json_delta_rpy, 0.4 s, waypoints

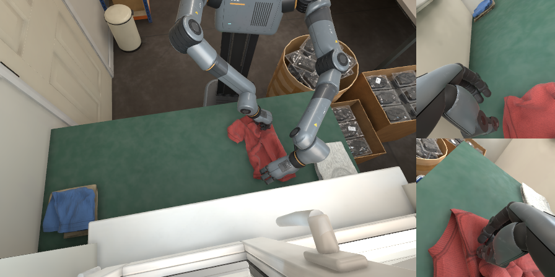R 458 119 20, 0 -2 -100, -1 100 -2, 3, tips 17 37 123, 24 57 125, 6 56 125, -14 58 121. L 725 140 103, 0 0 -100, -51 86 0, 36, tips 17 -20 123, 26 -73 124, 6 -73 125, -15 -73 121. Base. Camera 952 -111 974, -38 -2 -93, -8 100 1

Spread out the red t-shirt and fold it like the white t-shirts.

{"right": {"position": {"x": -1.2, "y": 3.0, "z": 0.1}, "grip": 0.05, "thumb": {"thumb_x": -0.2, "thumb_y": -0.9, "thumb_z": 0.1}, "index": {"index_x": 0.1, "index_y": -0.4, "index_z": 0.2}, "middle": {"middle_x": 0.0, "middle_y": 0.1, "middle_z": 0.0}, "ring": {"ring_x": -0.3, "ring_y": 0.0, "ring_z": 0.0}}, "left": {"position": {"x": 0.3, "y": 0.2, "z": 0.0}, "thumb": {"thumb_x": 0.1, "thumb_y": 0.3, "thumb_z": 0.0}, "index": {"index_x": 0.3, "index_y": -0.5, "index_z": 0.5}, "middle": {"middle_x": 0.0, "middle_y": 0.1, "middle_z": 0.0}, "ring": {"ring_x": -0.4, "ring_y": 0.0, "ring_z": 0.0}}}
